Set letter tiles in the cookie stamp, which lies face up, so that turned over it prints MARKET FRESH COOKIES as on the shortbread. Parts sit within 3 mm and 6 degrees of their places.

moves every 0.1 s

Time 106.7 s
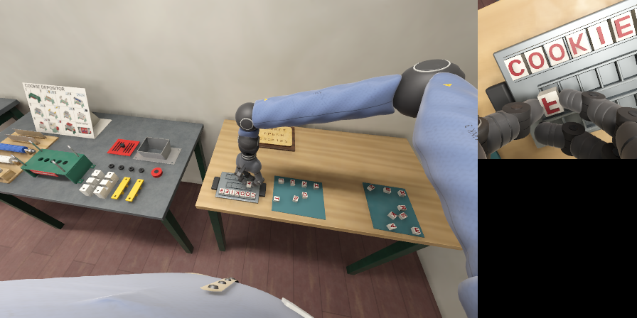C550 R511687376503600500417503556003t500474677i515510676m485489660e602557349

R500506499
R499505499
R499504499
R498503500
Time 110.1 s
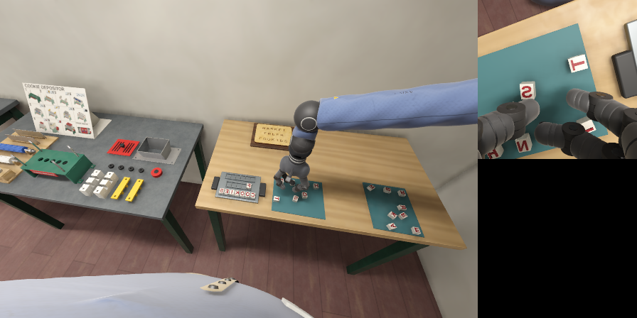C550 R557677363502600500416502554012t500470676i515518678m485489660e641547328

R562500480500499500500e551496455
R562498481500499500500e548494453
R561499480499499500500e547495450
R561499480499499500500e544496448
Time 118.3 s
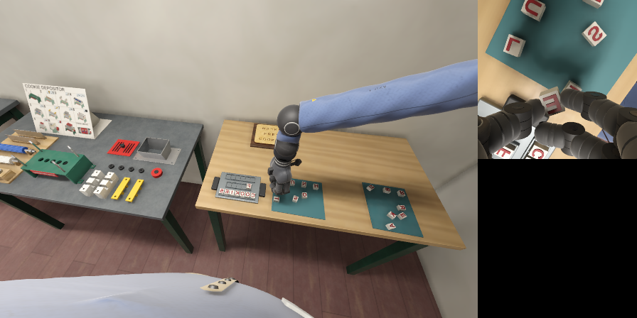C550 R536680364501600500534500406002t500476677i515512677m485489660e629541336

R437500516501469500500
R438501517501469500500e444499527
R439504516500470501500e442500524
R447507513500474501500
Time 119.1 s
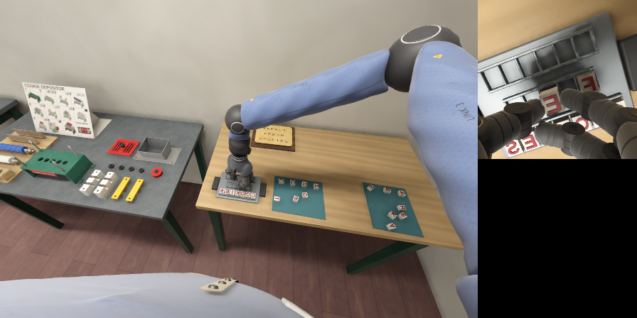C550 R501685373500600501583500444002t500476677i515512677m485489660e591543353

R497502499500499501500
hold
hold
hold
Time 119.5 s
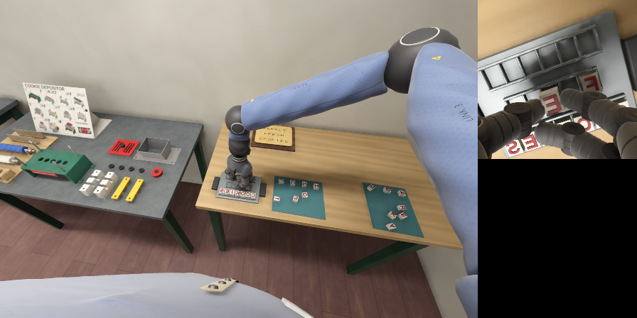C550 R501686373500600501583501445002t500476677i515512677m485489660e590544353

hold
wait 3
R499504498
R498508498500501501500
R498509498
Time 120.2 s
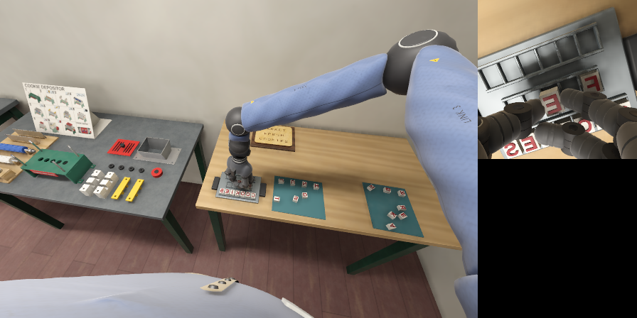C550 R500688373499600500583501445002t500476677i515512677m485489660e591546353

R499506499
R498504499
R498503499
R499503499
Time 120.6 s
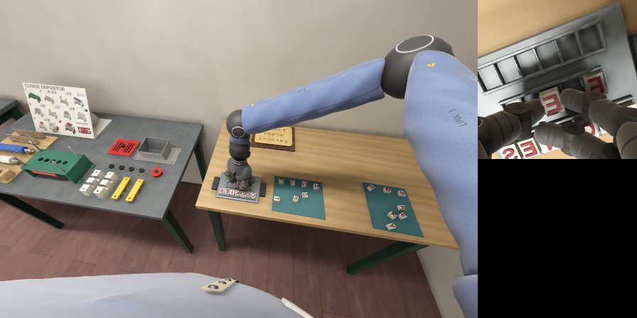C550 R500690373499600500583501444002t500476677i515512677m485489660e591548353

R499503500
R499502500
Rt500500499
hold
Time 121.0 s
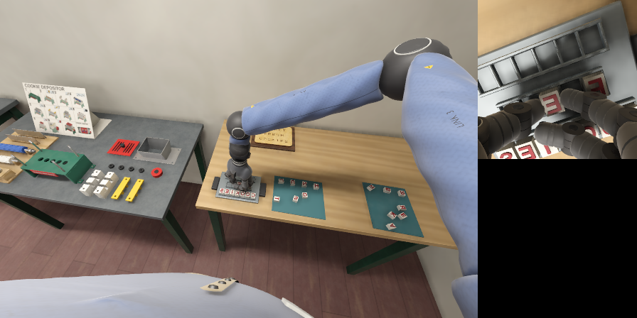C550 R500692373499600500583501444003t500475677i515512677m485489660e591548353

R499499499t500501499i500496499
Rt500503499
Rt500497500i500502500
hold
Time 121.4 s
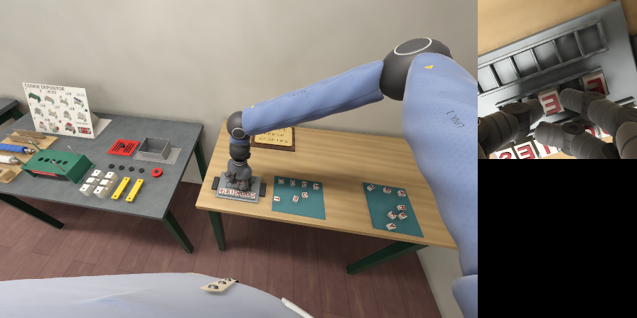C550 R500692373499600500583501444004t500474676i515511677m485489660e591548353

hold
Rt500497500i500502500
Rt500498500i500502500
Ri500503501
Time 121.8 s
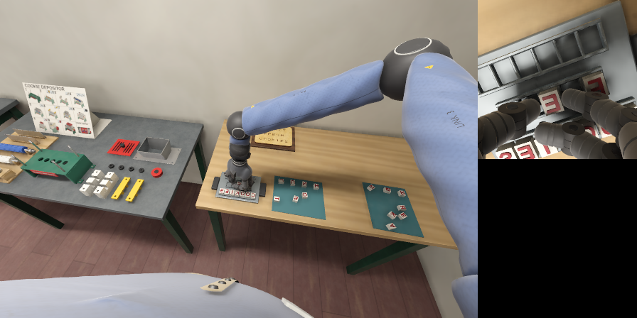C550 R500692373499600500583501444008t500471676i515514677m485489660e591548353

Ri500504501
Ri500504501
Ri500504501
Ri500505501
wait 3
Ri500505501
hold
hold
R499492499
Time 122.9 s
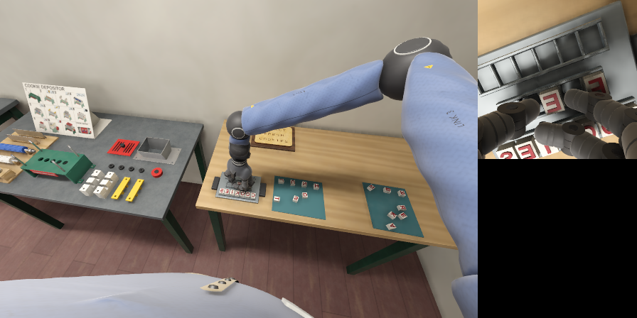C550 R500691373499600500583501444010t500470677i515516677m485489660e591548353

R500484499
R506477500i500502501
R514476499i500499501
R526477499500499499500e522479492
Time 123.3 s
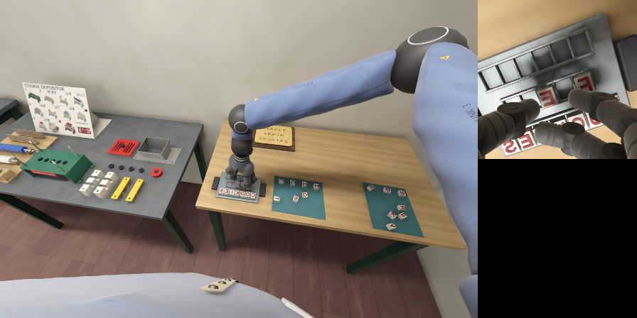C550 R503684373499600501583502444012t500470676i515520678m485489660e595543351

R537481499i500498500e532479488
R549488498500498500500e543485483
R559494498499498500500e550489479
R564497499499498499500
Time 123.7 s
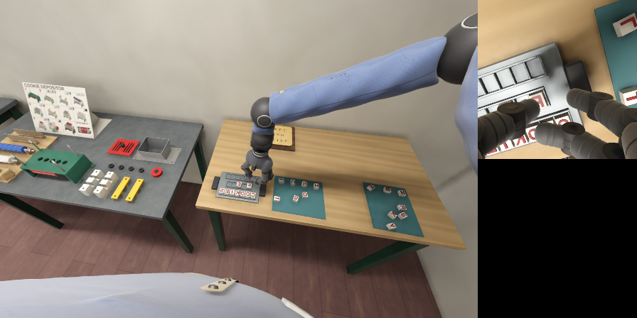C550 R523678373499600501584501446012t500470676i515519678m485489660e611534345

R564498499499498499500
R563499498500498499500
R563499498500498499500
R563499498e542492471
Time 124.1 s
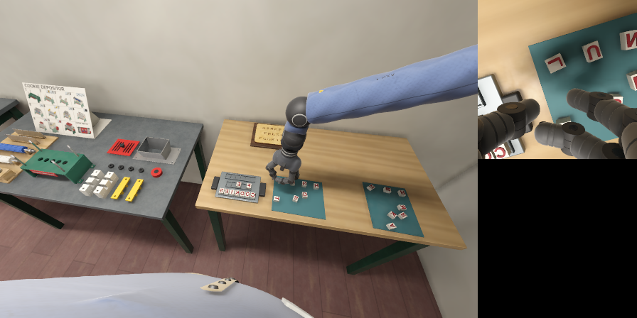C550 R550678372500600501586501449012t500470676i515519678m485489660e631532334

R563500499499498499500
R562502499
R561506499500498499500
R553510499500498499500e538517470
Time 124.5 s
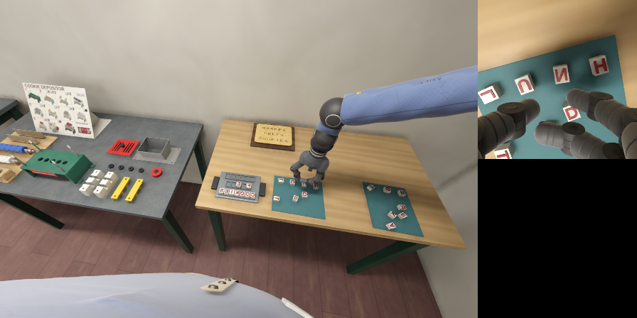C550 R576679372500600500587500451012t500470676i515519678m485489660e647530321

R542512499e534532473
R528514499e525536480
R517513499e516526487
R506507500
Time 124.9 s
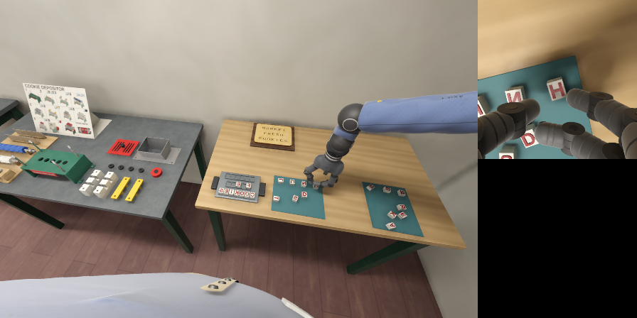C550 R590685372500600500588500452012t500470676i515519678m485489660e658541312

R500502500
hold
hold
R499505499500499500500
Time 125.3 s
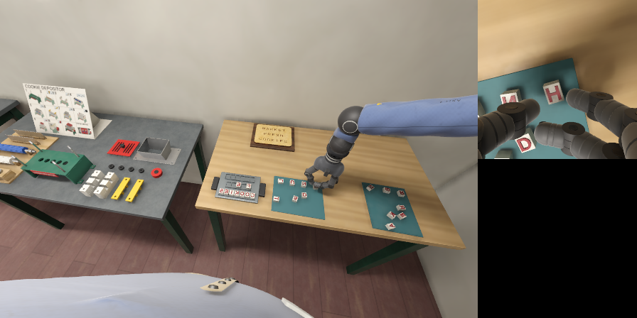C550 R591687372501600500588499452012t500470676i515519678m485489660e658543312

R500511500
R500514500500499500500
R499512500
R498509499
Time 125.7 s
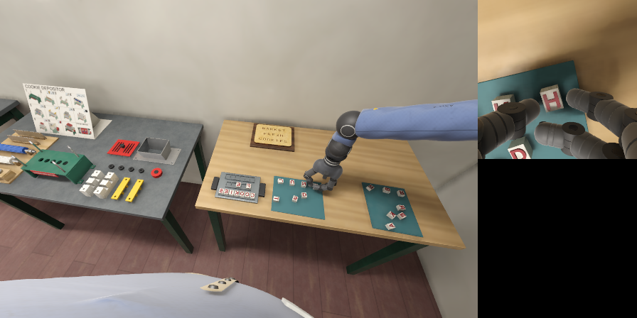C550 R591692372501600500588499453012t500470676i515519678m485489660e657546313

R498505500
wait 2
R499499499
hold
Ri500498500
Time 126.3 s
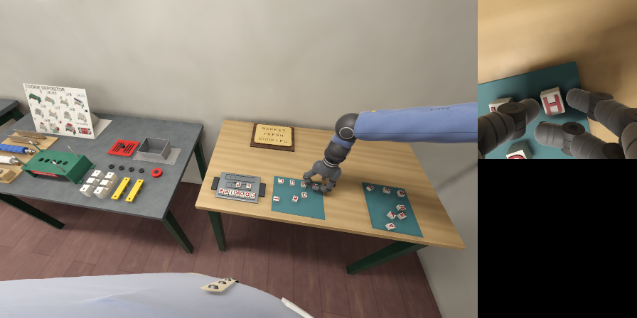C550 R591694372501600500588499453011t500470676i515519678m485489660e657548313

Rt500502501i500496499
Rt500501501i500496499
Rt500501501i500496499
Rt500502501i500496499
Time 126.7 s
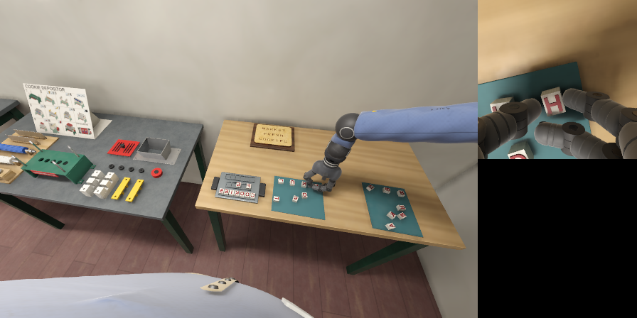C550 R591694372501600500588500453008t500472677i515514677m485489660e658548313

Rt500503500i500496499
Rt500504499i500496499
Rt500506498i500496499
hold
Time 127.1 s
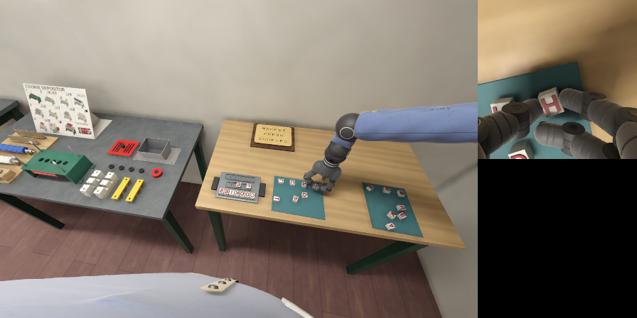C550 R591694372500600500588500453004t500474677i515511677m485489660e658548313

Rt500506499i500496499
Rt500505499
Rt500505499
hold
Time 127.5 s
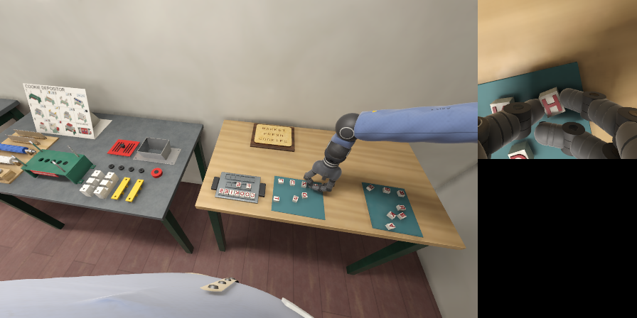C550 R591694372501600500588500453002t500476677i515511677m485489660e658548313

R499498499
R499492499
R497484499
R492476500
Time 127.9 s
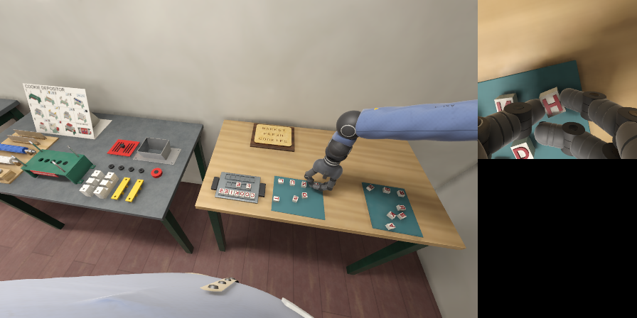C550 R590690372501600500588500453002t500476677i515512677m485489660e658546312

R485473500
R472475500500501499500
R460480501500502499500
R448486502e472497527
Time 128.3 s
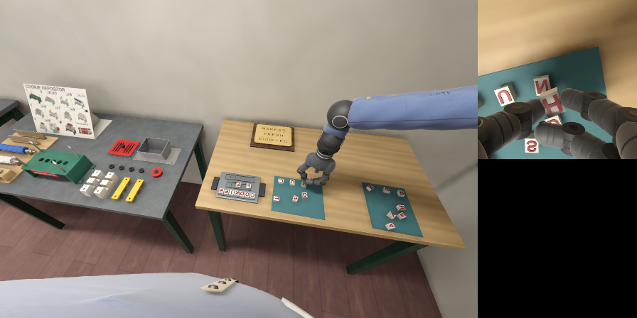C550 R578681373501600500587499451002t500476677i515512677m485489660e653541317

R440493502499502500500e465502532
R435497502499502500500e461505534
R435499501500503500500e460509532
R435498501e457510531
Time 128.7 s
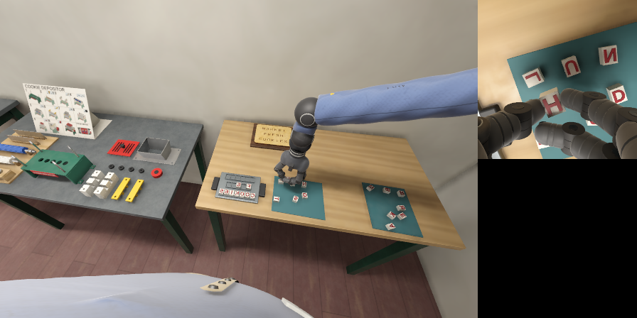C550 R552680373501600500586499449002t500476677i515512677m485489660e638542330

R435499501500502500500e455510530
R436498501500502501500e453508528
R435499501500503501500
R435499502
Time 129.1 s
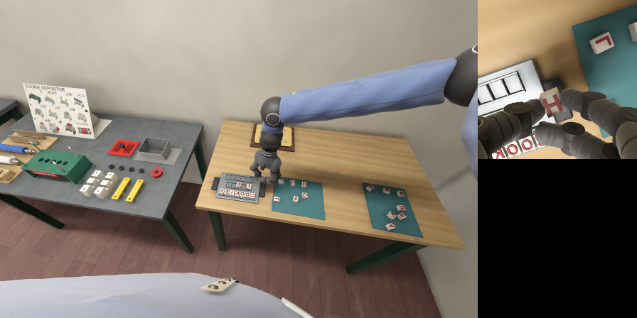C550 R526680374501600499584499446002t500476677i515512677m485489660e618545342

R435501501500502500500
R435501501500502500500
R437504501501502500500
R445508501501502500500
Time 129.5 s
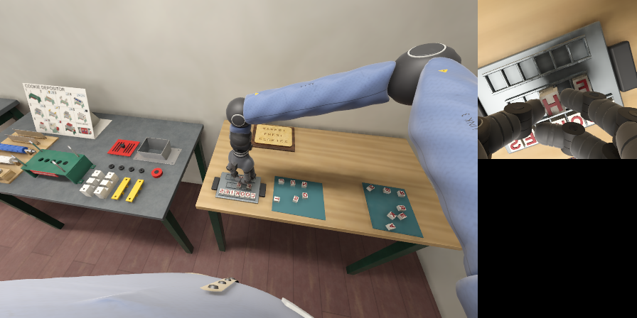C550 R500682375501600499583499444002t500476677i515512677m485489660e596550351

R456511500500502500500
R470511500
R482510500
R492506499
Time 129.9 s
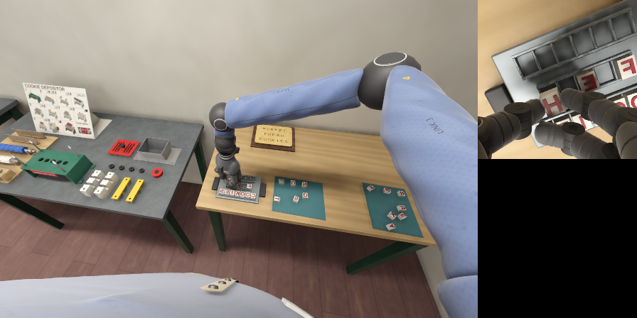C550 R489687375501600498582498442002t500476677i515512677m485489660e583556354

hold
hold
hold
R499503500501501499500
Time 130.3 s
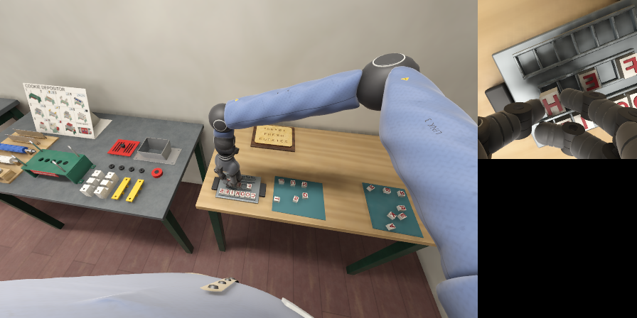C550 R489687375501600499582499442002t500476677i515512677m485489660e583556355

R498508500
R498509499
R499506500500500499500
R499504499
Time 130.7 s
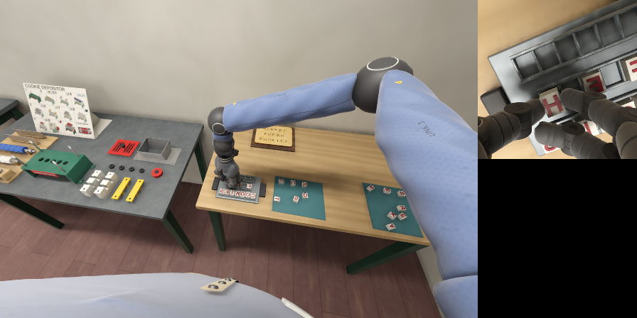C550 R488690375502600499581498442002t500476677i515512677m485489660e581558355

R499503499
R500502499
R500502499
hold
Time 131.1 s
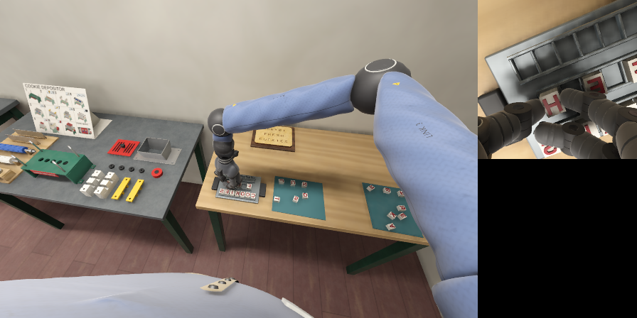C550 R488692375503600499581498442002t500476677i515512677m485489660e581559355

R499500499
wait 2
Rt500498500i500502500
Rt500498499
Rt500498499i500502500
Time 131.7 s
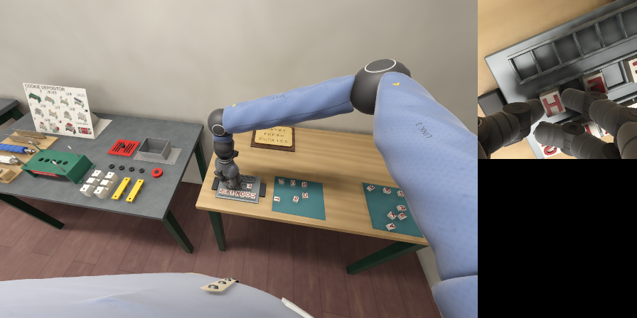C550 R488692375503600499581498442004t500475677i515513677m485489660e580559355

Rt500497500i500502500
Rt500496501
Ri500502500
Rt500498500i500503500
hold
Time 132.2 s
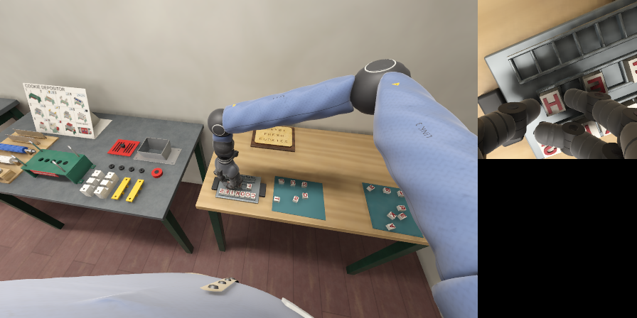C550 R488692375503600499581498442010t500470677i515517677m485489660e580559355

Ri500502501
hold
hold
R499492499i500501500
R500484499i500502500
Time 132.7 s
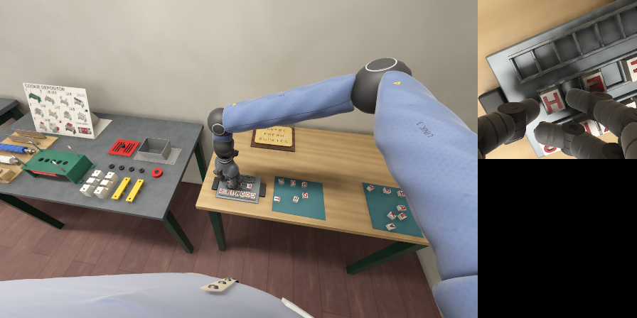C550 R488690375503600499581498442011t500470677i515518678m485489660e581559355

R506477498500503500500i500501500
R514475497500507500500
R527477496500513500500
R539482494500518500500
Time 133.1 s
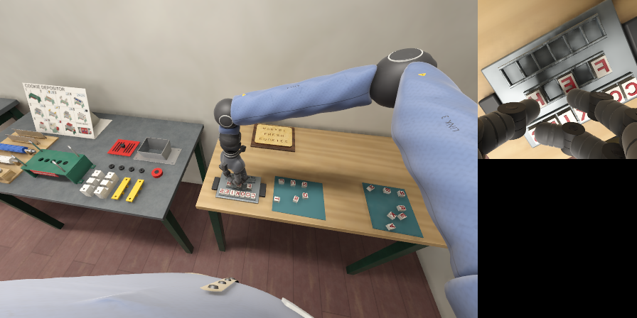C550 R497681374502600499573498431012t500470677i515519678m485489660e589553353

R553489492500523500500
R562494491500527500500
R566498490499529500500
R565498490499530500500
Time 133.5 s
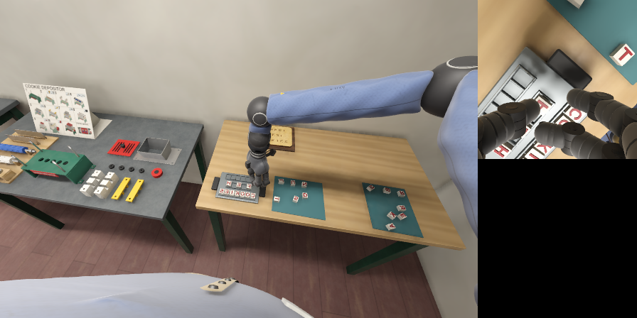C550 R522679371501600499541498409012t500470677i515519678m485489660e613554345

R564499490500530500500
R564499490500530499500
R564499490499530499500e548476469
R564499491500529499500
